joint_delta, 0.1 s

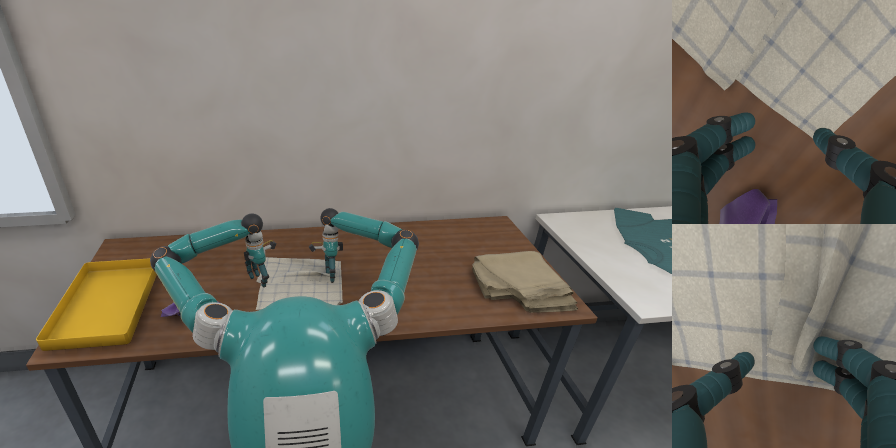R joints 121 60 -74 93 108 -98 62, 515 -140 828, -20 0 -98, 98 -1 -20, 50, tips 0 -34 145, 12 33 146, -12 33 146. L joints 118 66 -58 116 -76 102 -69, 451 133 882, 1 0 -100, -85 -52 -1, 50, tips 0 34 145, 12 -33 147, -12 -33 147. Torso joints 296. Base. Camera -827 -10 1877, 85 -9 -52, -11 -99 0

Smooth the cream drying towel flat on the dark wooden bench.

R492528509566510508537499t500500500i500500500m500500500 L490497507520499498445501t500500500i500500500m500500500 B500500500
